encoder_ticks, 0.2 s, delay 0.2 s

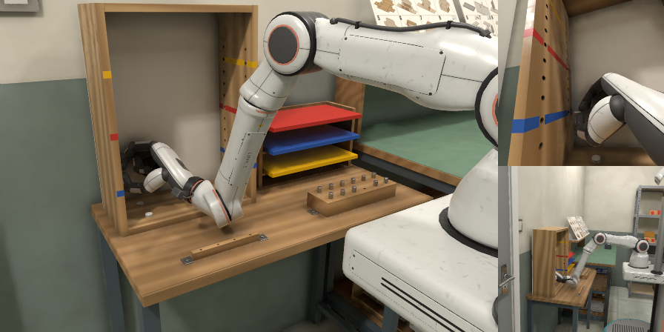R joints -17 75 82 20 -96 68, 817 329 102, 64 70 -31, 61 -22 77, 0, tips 24 53 155, 26 79 157, 9 62 100, -14 57 89, -30 56 81. Torso joints 515. Base. Camera -181 561 480, 80 -49 -35, -52 -85 0
1852,2907,2981,2278,952,2823,0,24,53,155,26,79,157,9,62,100,-14,57,89,-30,56,81,515,0,0,2048

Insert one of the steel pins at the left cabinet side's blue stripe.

1866,2890,2981,2206,990,2794,0,25,66,148,28,67,150,9,62,95,-15,59,84,-29,57,77,515,0,0,2048
